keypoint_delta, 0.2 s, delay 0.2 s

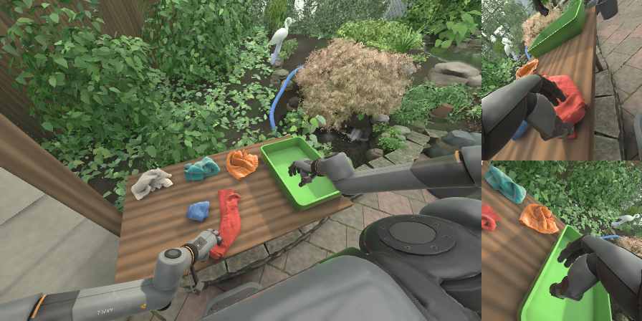R 247 571 421, 0 100 0, -33 0 94, 45, tips 16 16 124, 26 77 125, 6 78 125, -15 78 121. L -113 694 171, 2 100 5, -55 5 -83, 45, tips 17 -17 123, 26 -78 125, 6 -80 125, -15 -79 121. Base. Camera 745, 0 73 68, 100 0 0

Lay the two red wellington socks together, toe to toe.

R500500500502501496499501504t500500500i500500500m500500500r500500500 L517491525493498489498502497t500501500i500501500m500502500r500500500 B500500500
